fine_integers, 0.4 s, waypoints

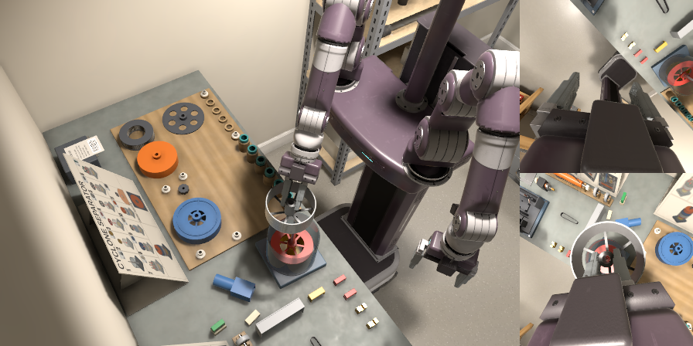R 407 80 307, 44 34 -83, 62 -79 0, 26. L 233 412 320, 0 1 -100, 53 -85 0, 94. Base. Camera 806 540 1313, -31 -47 -82, -85 53 1
40734,7972,30747,-26789,-9274,-8272,2595,23320,41157,32026,-30160,-8643,-70,9400,0,0,0

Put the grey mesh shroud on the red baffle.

39514,9279,19583,-26538,-9525,-8153,1631,23346,41141,32026,-30154,-8641,-78,9400,-1,0,0
